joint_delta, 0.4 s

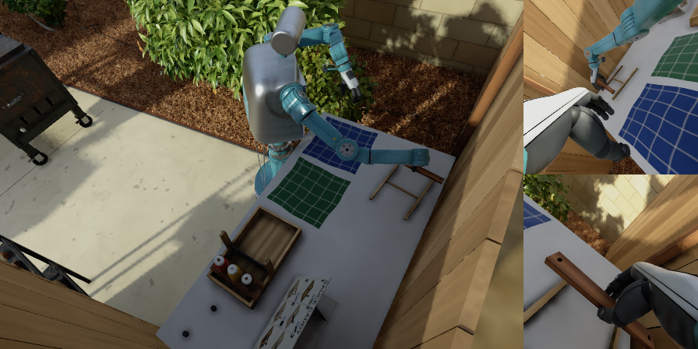R joints 55 53 -22 48 83 -75 -61, 557 -522 76, 0 0 -100, 80 60 0, 21, tips 15 28 124, 21 64 126, 4 64 125. L joints 95 2 -75 108 67 -76 39, 359 -147 246, 1 0 -100, -40 92 0, 61, tips 15 -9 124, 21 -84 126, 4 -84 126. Torso joints 280. Base. Camera -134 -1268 1330, -1 59 -81, 97 -18 -15

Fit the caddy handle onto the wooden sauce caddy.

R498507502521500494517485t501515496i499489497m500495498 L506499506498507496499499t500500500i500500500m500500500
